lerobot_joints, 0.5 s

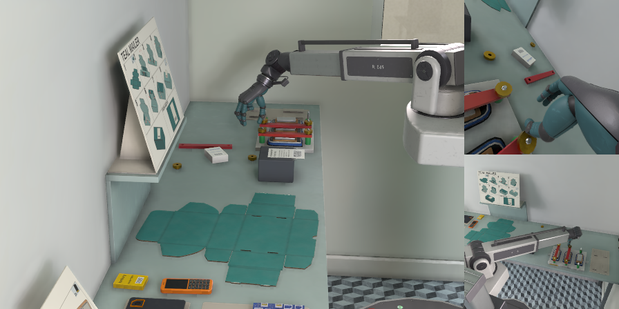R joints 40 80 224 38 -73 -84, 661 -366 70, 0 1 -100, 82 58 0, 42, tips 25 20 122, 23 77 123, 6 77 123, -9 31 78, -19 32 70. Torso joints 697. Base. Camera 251 2149 941, 17 -91 -37, -98 -19 0
{"j1.pos": 39.9, "j2.pos": 79.5, "j3.pos": 224.3, "j4.pos": 37.6, "j5.pos": -73.2, "j6.pos": -84.2, "grip.pos": 45, "thumb_x.pos": 24.7, "thumb_y.pos": 19.5, "thumb_z.pos": 121.8, "index_x.pos": 23.4, "index_y.pos": 76.6, "index_z.pos": 122.9, "middle_x.pos": 6.3, "middle_y.pos": 77.1, "middle_z.pos": 122.6, "ring_x.pos": -8.8, "ring_y.pos": 31.4, "ring_z.pos": 78.4, "little_x.pos": -18.5, "little_y.pos": 32.3, "little_z.pos": 70.3, "t1.pos": 696.9, "forward.pos": 0.0, "left.pos": 0.0, "turn_left.pos": 0.0}

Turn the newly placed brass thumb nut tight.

{"j1.pos": 42.7, "j2.pos": 79.3, "j3.pos": 216.9, "j4.pos": 37.9, "j5.pos": -74.7, "j6.pos": -87.0, "grip.pos": 48, "thumb_x.pos": 11.8, "thumb_y.pos": 16.3, "thumb_z.pos": 121.1, "index_x.pos": 23.4, "index_y.pos": 76.7, "index_z.pos": 122.9, "middle_x.pos": 6.2, "middle_y.pos": 76.5, "middle_z.pos": 122.5, "ring_x.pos": -9.1, "ring_y.pos": 31.6, "ring_z.pos": 78.1, "little_x.pos": -18.0, "little_y.pos": 32.5, "little_z.pos": 70.3, "t1.pos": 696.8, "forward.pos": 0.1, "left.pos": -0.1, "turn_left.pos": 0.0}
